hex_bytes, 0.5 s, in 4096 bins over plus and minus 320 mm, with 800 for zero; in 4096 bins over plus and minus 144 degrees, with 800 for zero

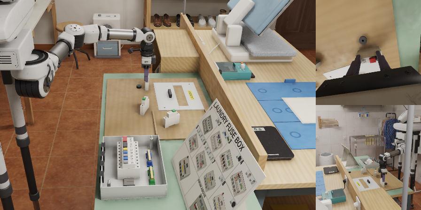R -28 809 1695, 0 100 1, 2 -1 100, 45. Base. Camera 881, 2 50 87, 100 -4 0

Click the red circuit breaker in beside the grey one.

7FE802743800800800AFD800800800
